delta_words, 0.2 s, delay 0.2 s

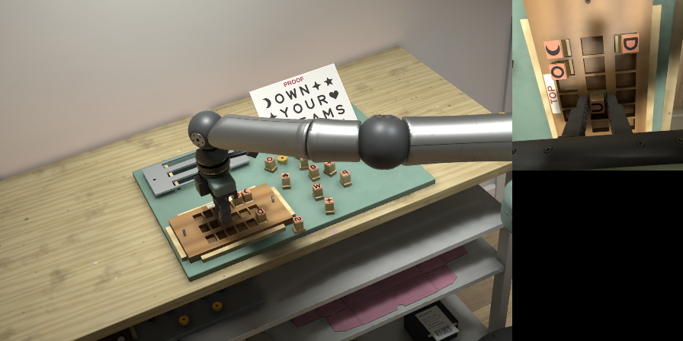R -195 1052 1214, 0 100 0, 41 0 -91, 26. Base. Camera 1107, -7 61 79, 99 12 0

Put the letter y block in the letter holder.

R right 33 up 58 away 6 tipnear 2 ccw 3 tipleft 1 open 4 B500500500
